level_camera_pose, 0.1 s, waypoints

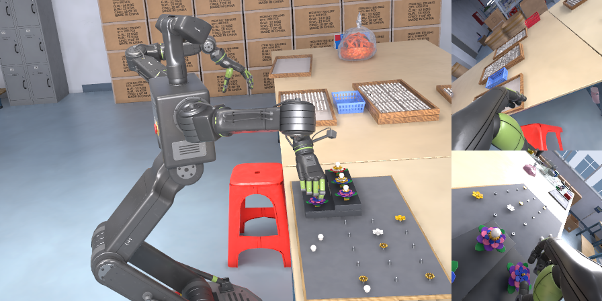R 217 753 1526, 0 100 0, 17 0 -99, 19, tips 16 23 106, 17 71 108, 6 43 74, -10 40 66, -22 39 59. L 1 561 2231, 0 100 0, -98 0 -21, 96, tips 15 12 123, 21 -106 124, 4 -106 125, -13 -107 122, -28 -104 102. Base. Camera 815, -3 35 94, 100 9 0
R554688631500600500517500401019t500500500i500500500m500500500r500500500l500500500 L500640808500600500402500479096t500500500i500500500m500500500r500500500l500500500 B500500500

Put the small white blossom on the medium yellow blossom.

R556686629500600499517499401020i500499500l501500501
